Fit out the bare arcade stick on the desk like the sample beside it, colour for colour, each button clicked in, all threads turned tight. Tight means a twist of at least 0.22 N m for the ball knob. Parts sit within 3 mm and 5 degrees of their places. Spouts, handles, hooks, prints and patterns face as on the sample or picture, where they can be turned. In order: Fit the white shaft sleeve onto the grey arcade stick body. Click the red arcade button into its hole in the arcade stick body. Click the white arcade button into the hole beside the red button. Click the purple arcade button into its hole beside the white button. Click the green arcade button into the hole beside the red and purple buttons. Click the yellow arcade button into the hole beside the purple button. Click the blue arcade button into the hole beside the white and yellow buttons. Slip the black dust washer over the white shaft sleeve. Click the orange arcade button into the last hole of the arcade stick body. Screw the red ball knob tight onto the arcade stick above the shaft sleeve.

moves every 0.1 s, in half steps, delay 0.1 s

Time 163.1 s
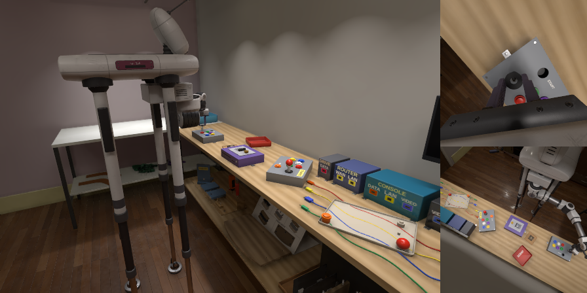C517 R458606729499599513600500508034e419558642

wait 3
R500502500
R500508500
R501510498
R501512498
R500510500
R498512499
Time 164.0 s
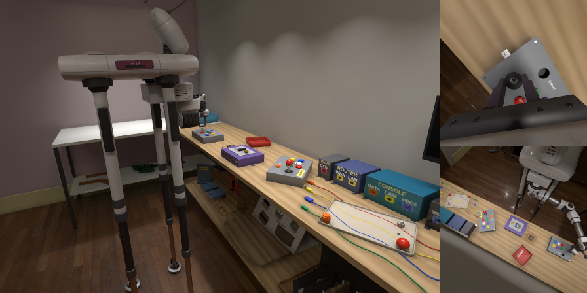C517 R458609729499599512600500508034e419559642

R500510500
R500510500
R500510500
R500512500
R500512500
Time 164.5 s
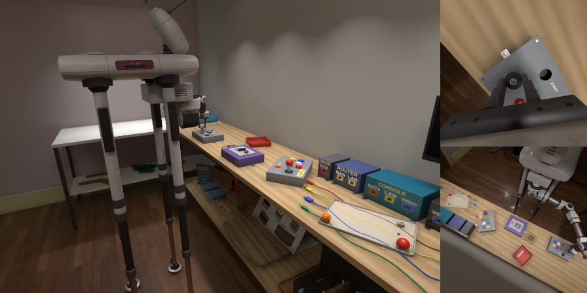C517 R458611729499599513600500508034e419561642

R500512500
R500510500
R500510500
R500512500
R500512500
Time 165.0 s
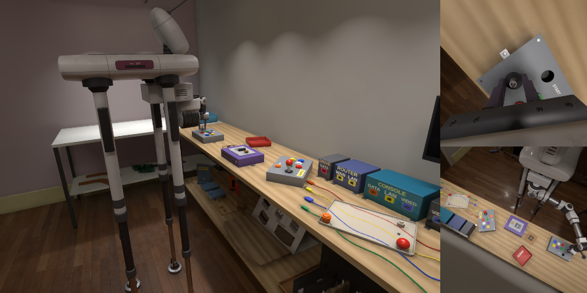C517 R458614729499599513600500508034e419562641

R500512500
R500510500
R500510500
R500510500
R500512500
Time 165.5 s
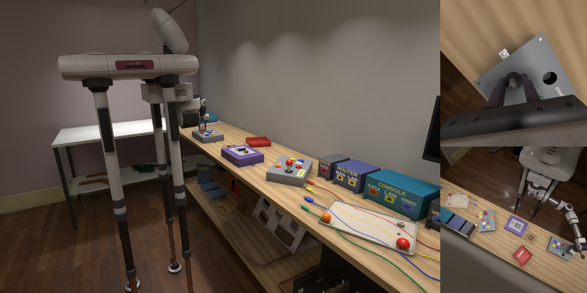C517 R458617729499599513600500508034e419564641

R500500500
hold
hold
hold
hold
hold
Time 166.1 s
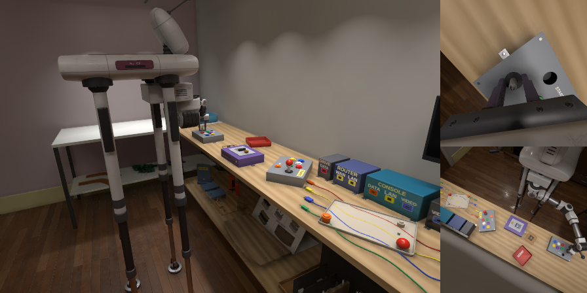C517 R458617729499599513600500508034e419564641

R500500500498500499510
hold
R500502500
hold
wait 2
R500484500
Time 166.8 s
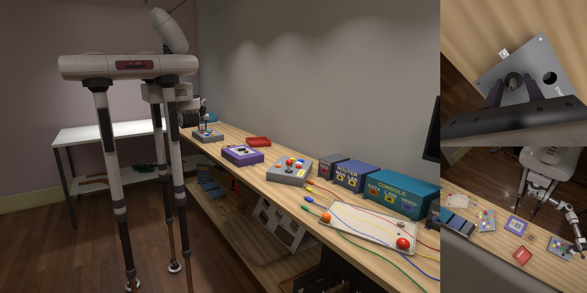C517 R458617729499599512600500508044e419564642

R501464498
R511434492502502501500
R526418482501508498500
R547416464503514495500
R564428448504518493500
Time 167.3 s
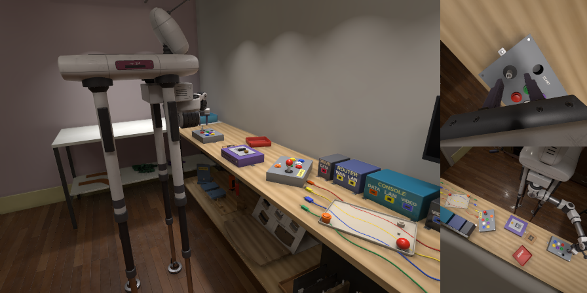C517 R462603726501599513600499504044e418558641

R576446434504522493500
R581464426502524492500
R581478421502524492500
R583486418502522492500
R584492416502522492500
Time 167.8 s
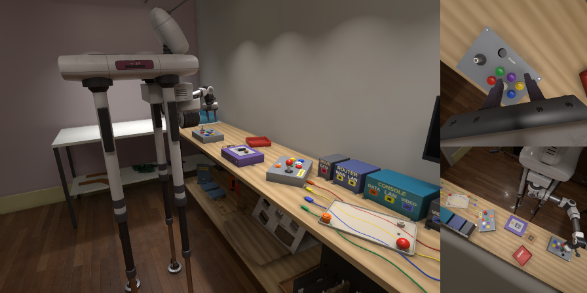C517 R482592708510598516598493484044e413554639

R582496415502522492500e503518504
R582500415502522492500
R582500415502522492500
R582500415504522493500
R581500412503522495500
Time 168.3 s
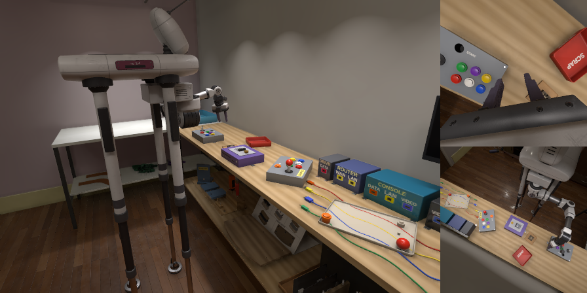C517 R503591687519597516593488465044e414558639

R580500411501522494500
R579498413502520492500
R575500411502522492500
R574500408504522493500
R573500407504522493500e543508517
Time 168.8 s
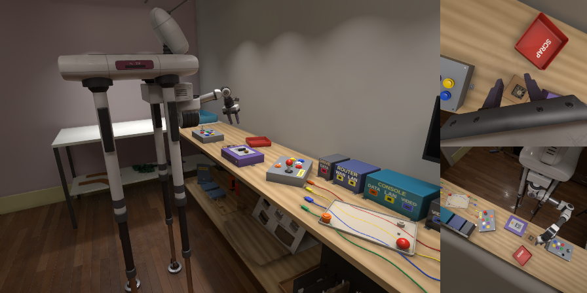C517 R522591666526595514585484449044e421559643

R572498405502522492500e550510518
R568498403502522492500
R567500402502522492500
R565498401504522493500
R562500402504522493500
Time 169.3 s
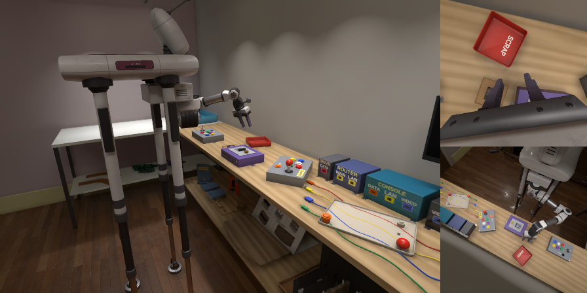C517 R542590639536593511571481432044e434560647

R560498401504522493500
R558498397502522492500
R556498396502522492500
R554500395501522494500
R552500394504522493500
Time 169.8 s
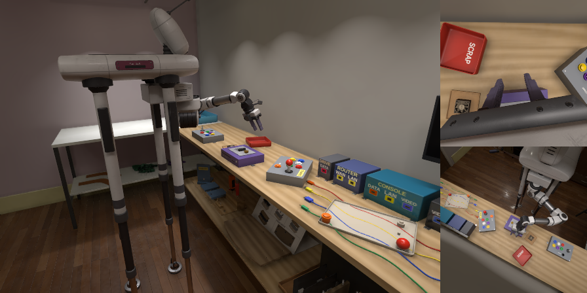C517 R557590613543590506555479419044e453558650

R549498392504522493500
R547498391504522493500
R545498390502522492500
R541500390502522492500
R539498389502522492500
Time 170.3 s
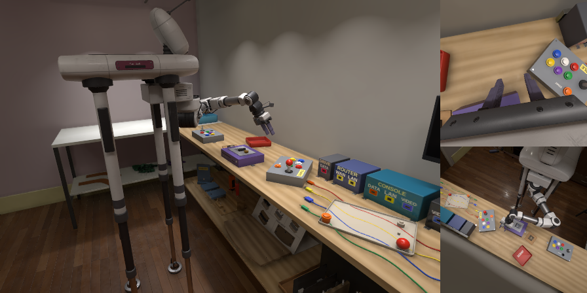C517 R570590585549587500537480409044e477555648

R537498388504522493500
R536498387504522493500
R531498387504522493500
R529498386502520492500
R528500385502520492500
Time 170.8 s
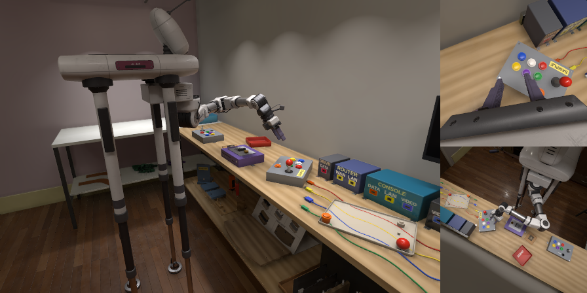C517 R580589556553584493517481403044e501552638

R528500385504522493500
R523498385504522493500
R521498384504522493500
R518498382502522492500
R518498382502522492500
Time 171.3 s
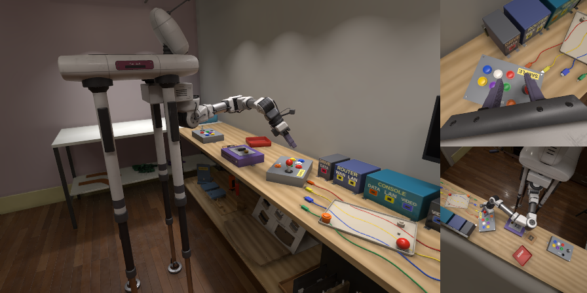C517 R586589526556581486498484401044e523550621

R515498383504522493500
R515498383504522493500
R513500382502522492500
R512502384502522492500
R512508386504522493500
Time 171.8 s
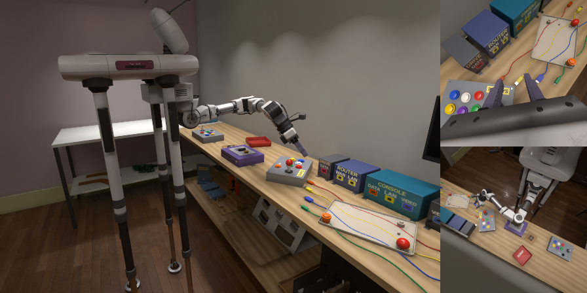C517 R591589495558578477477488403044e538548599

R511512383504522493500
R508518384502522492500
R504526386502522492500
R502536390504522493500
R500542391504522493500
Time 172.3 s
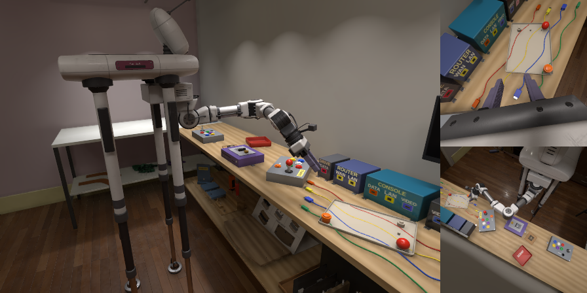C517 R593594465557576468458493409044e546550575

R498550394502522492500
R495556400501522494500
R494560406503522495500
R494558418503520495500
R497548446500512496500
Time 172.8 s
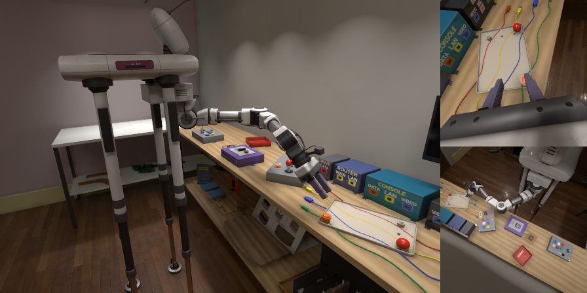C517 R592608439554574460441499419044e547558553

R499538477499504497500
R501522494
hold
R500500500
hold
hold
